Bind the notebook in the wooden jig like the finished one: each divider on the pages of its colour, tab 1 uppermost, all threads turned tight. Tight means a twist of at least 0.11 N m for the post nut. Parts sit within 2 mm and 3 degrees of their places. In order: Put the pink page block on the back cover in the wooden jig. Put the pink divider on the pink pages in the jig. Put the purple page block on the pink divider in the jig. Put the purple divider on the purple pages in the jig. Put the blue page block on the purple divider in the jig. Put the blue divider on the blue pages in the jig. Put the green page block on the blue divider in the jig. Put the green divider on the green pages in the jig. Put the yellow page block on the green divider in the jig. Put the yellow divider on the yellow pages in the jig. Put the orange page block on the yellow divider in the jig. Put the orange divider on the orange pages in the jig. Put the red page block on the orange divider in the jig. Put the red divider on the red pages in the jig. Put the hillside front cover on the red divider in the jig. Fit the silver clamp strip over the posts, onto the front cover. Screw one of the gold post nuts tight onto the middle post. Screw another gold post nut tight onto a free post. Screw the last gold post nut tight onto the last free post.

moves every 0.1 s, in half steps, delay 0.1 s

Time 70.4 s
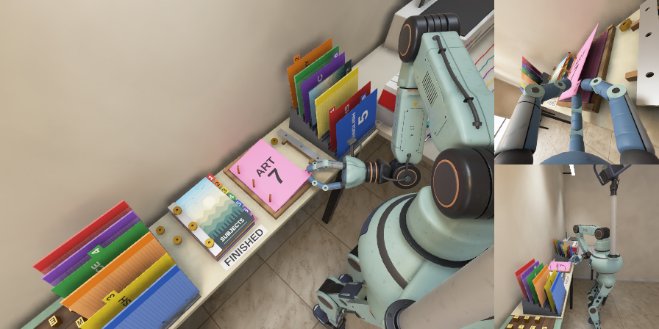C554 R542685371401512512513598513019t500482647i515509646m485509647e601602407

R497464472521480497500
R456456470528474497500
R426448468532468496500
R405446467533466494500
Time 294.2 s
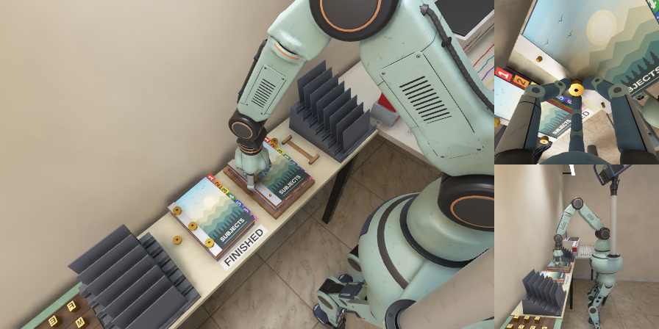C554 R497681364500600500581500441021t500482648i517509647m484510647e536542347

Rt500504498i498499499m502499499
Rt500508496i494496496m507496496
Rt500512495i490494494m511494494
Rt500512495i488493494m512493494
R502500501500526500500i489493494m511493494
R502500501500570500500
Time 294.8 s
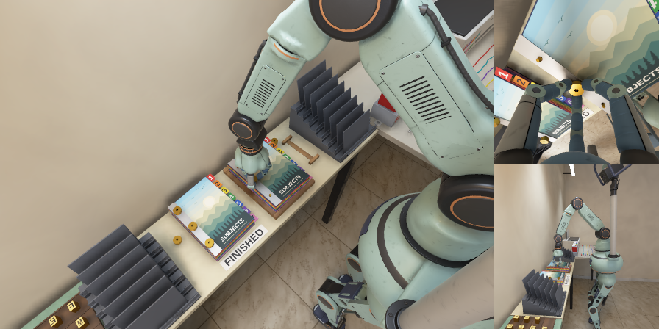C554 R497681364500600500579500439018t500483647i514509646m486509646e536542347

R500500500500600500500m511492494
R500498500500610500500
R502498501500610500500
R502500501498610501500
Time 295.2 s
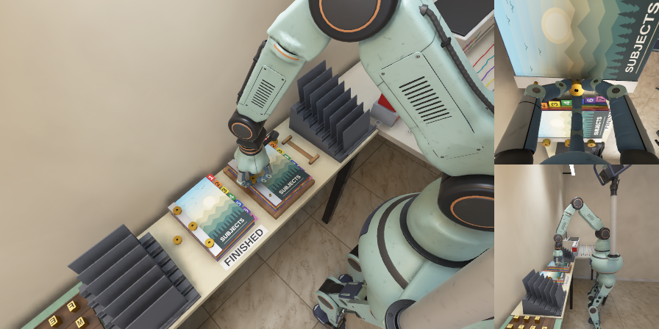C554 R497681364500600501518501402018t500483647i514509646m486509646e536542347

R500500500498612501500
R500498500500612500500
R500498500500612500500
R502500501498612499500
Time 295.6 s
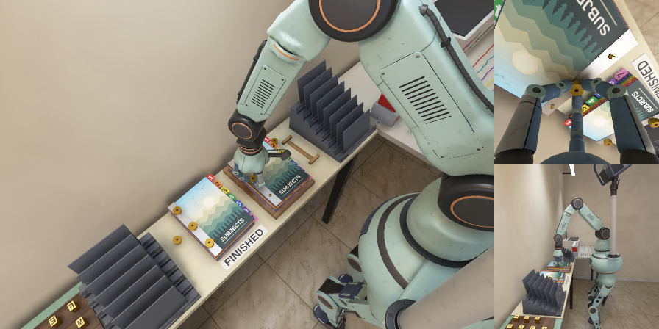C554 R497681364500600501439501421018t500484647i514509646m486509646e536542347

R502500501498610499500
R500498500500612500500i490492494m511490493
R500498500500612500500
R502498501499612502500
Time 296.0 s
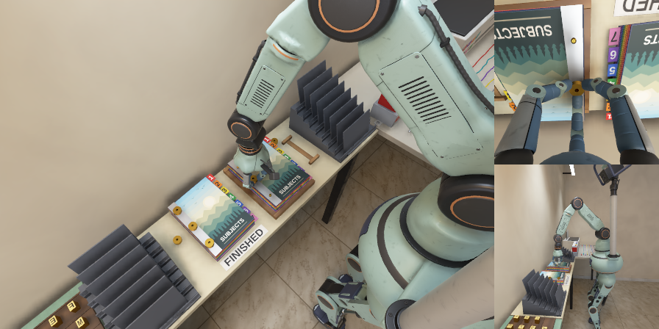C554 R497681364501600500400501493018t500484647i515509646m486509646e536542347

R502498501499612502500
R500498500500610500500
R500498500498610499500
R500498500499612502500
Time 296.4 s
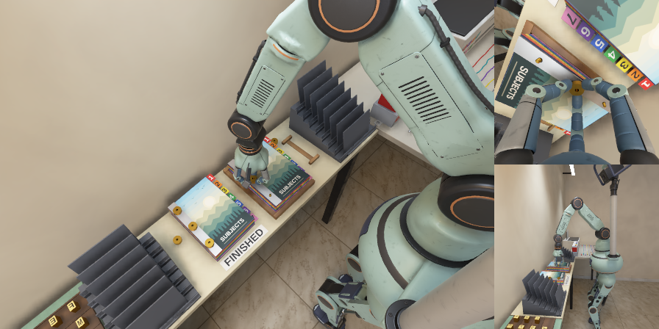C554 R497681365501600500421500561018t500484647i515508646m486509646e536542347

R500498500499612502500
R501498498499612502500i488493494m509490494
R500498500500612500500
R500498500500612500500
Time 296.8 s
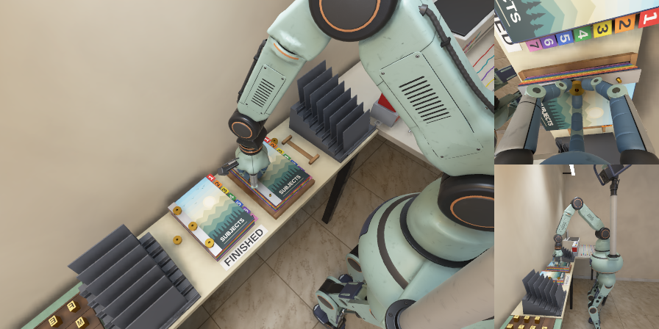C554 R497681364500600500503500600018t500484647i515509646m486509646e536542347

R500498500499610502500
R502498501499612502500
R500498500498612499500
R500498500498612499500
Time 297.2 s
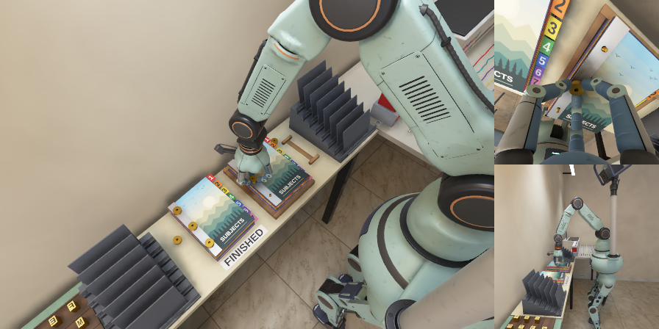C554 R497681364500600500569500572018t500483647i515508646m485509646e536542347

R500498500500612500500
R501498498500612500500
R500498500500584500500
R500498500500542500500
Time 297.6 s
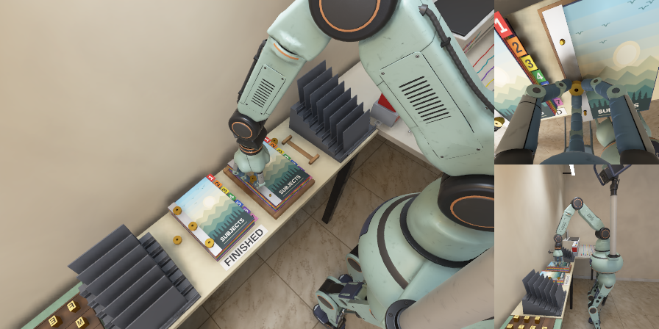C554 R497681364500600500599500489018t500483647i515508646m485508646e536542347

Ri490492494
hold
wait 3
R500496500
hold
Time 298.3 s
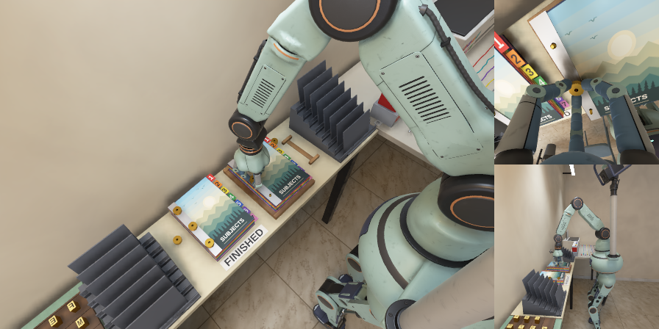C554 R497681364500600500598500479018t500483647i515508646m485508646e536542347

hold
R500496500500454500500t500508496i492493495m508493495
R500498500500408500500t500503499i497498499m503498499
R500498500502392501500t500499500i501500500m499501500
R501498498502390501500t500497500i503501500m498502500
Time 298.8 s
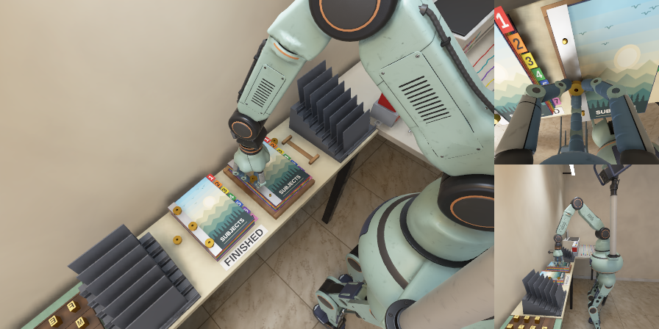C554 R497681365500600500599500512019t500483647i515509646m485508646e536542347

R501498498500388500500t500496500i504501500m497502500
R500500500501388498500
R500500500501390498500t500498500m499501500
R500500500500390500500
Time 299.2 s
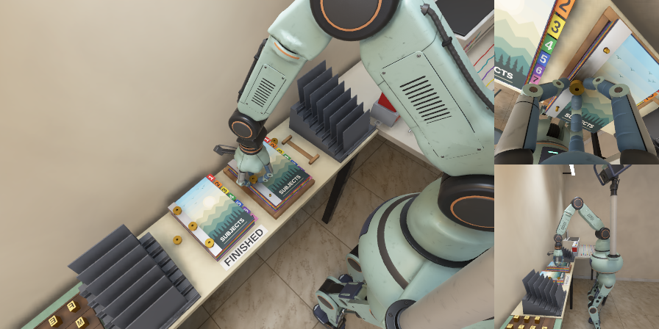C554 R497681364500600500566500576025t500479647i518510647m482510647e536542347

R502500501500390500500t500500499
R502500501500390500500m499500500
R500500500500388500500
R500500500502388501500
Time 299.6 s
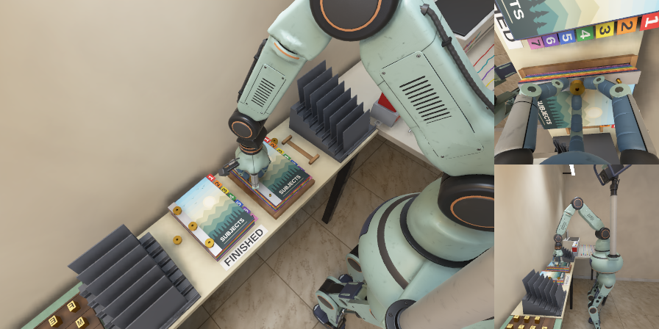C554 R497681364500600500488500599027t500478647i519511647m482511647e536542347

R500500500502388501500
R500500500501390498500
R500502500501390498500
R498502499500388500500
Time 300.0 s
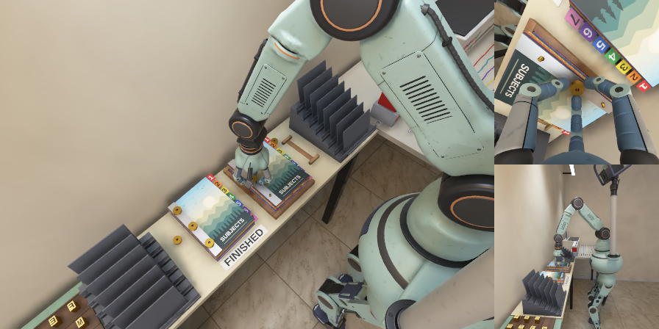C554 R497681364500600500413500549028t500478646i519511647m481511647e536542347

R500500500500390500500
R500500500502390501500
R500500500502390501500
R500500500501390498500
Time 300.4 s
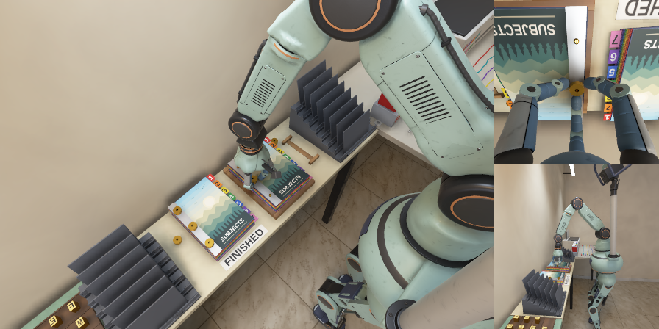C554 R497681364500600500403500478028t500478646i519511647m481511647e536542347

R500500500501388498500
R500500500500388500500
R500500500500388500500
R500500500502390501500
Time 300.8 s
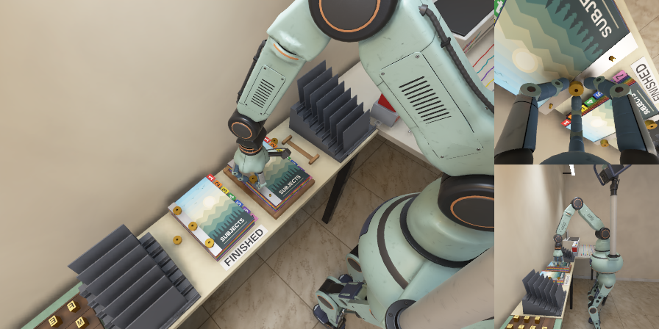C554 R497681364500600500461500408028t500478646i519511647m481511647e536542347

R500500500502388501500
R500500500500388500500
R500500500500390500500
R500500500502396501500
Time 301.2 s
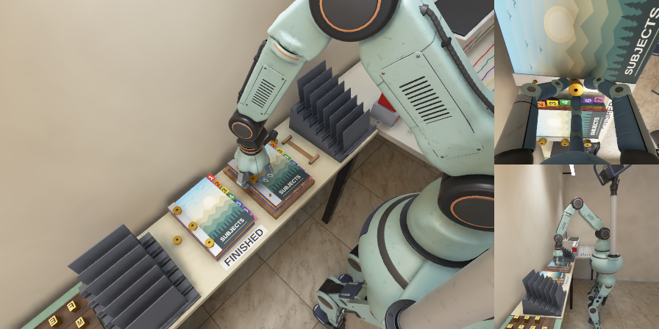C554 R497681364500600500532500405028t500478646i519511647m481511647e536542347

R500500500502434501500
hold
hold
hold
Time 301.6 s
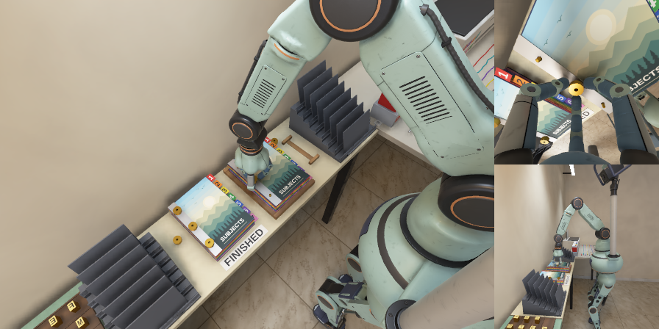C554 R497681364500600500580500440028t500478646i519511647m481511647e536542347

hold
hold
R500502500
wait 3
Rt500505500i495498500m505498500
hold
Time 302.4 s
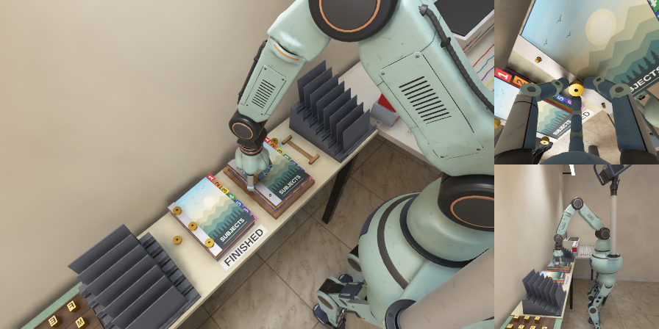C554 R497682364500600500580501440028t500478646i519511647m481511647e536542347

Rt500505500i495497500m505498500
Rt500499500i495497500m501500500
Rt500503499i496497498m504497498
Rt500507497i492495495m509494495
Rt500509496i492495494
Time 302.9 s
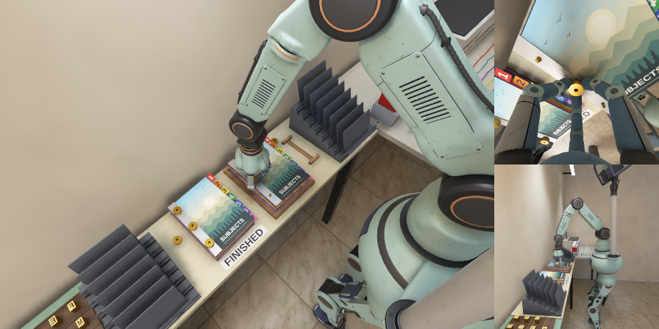C554 R497681364500600500580500440021t500481647i515509648m484510647e536542347

Ri492495495
R500500500500522500500t500507497
R500498500500564500500
R500498500498594499500
R500500500498602499500t500508497i491495496m509494496
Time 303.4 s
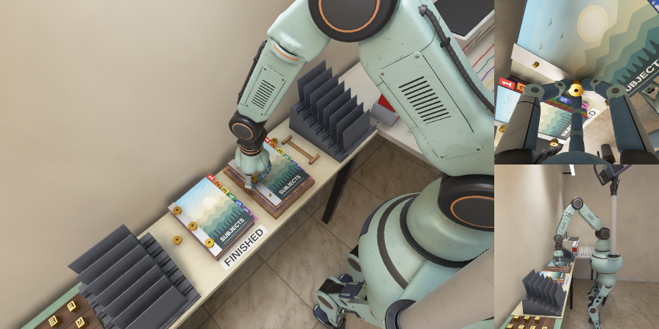C554 R497682364500600500565501424019t500482646i514508646m485509646e536542347

R502500501500602500500i489494495m510493495
R502498501500604500500t500510496i488493494m511492494
R500498500500602500500m512492493
R500500500500602500500
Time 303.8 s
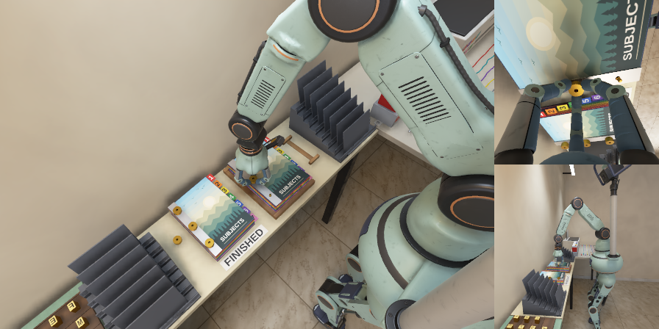C554 R497682364500600500493500400018t500482647i514508646m485509647e536542347

R502500501498602501500
R502498501498604501500
R502498501500604500500
R502498501500602500500
